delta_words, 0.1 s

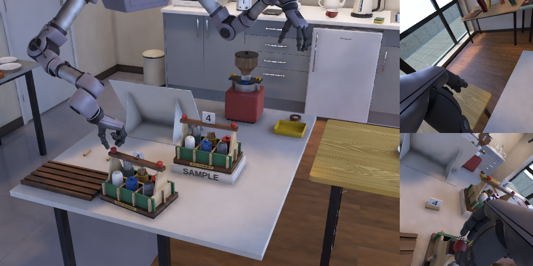R -328 763 1454, 1 100 -3, 78 1 63, 26, tips 15 26 124, 22 67 126, 5 67 125, -11 40 66, -27 38 59. L 372 488 1811, -17 98 -5, -60 -7 80, 96, tips 15 12 123, 26 -105 124, 5 -106 125, -16 -106 122, -40 -102 103. Base. Camera 966, 0 44 90, 100 1 0

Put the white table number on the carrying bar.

R right 10 up 12 away 30 ccw 4 close 6t500503501i500496500m500496501r500500500l500500500 L right 0 B500500500
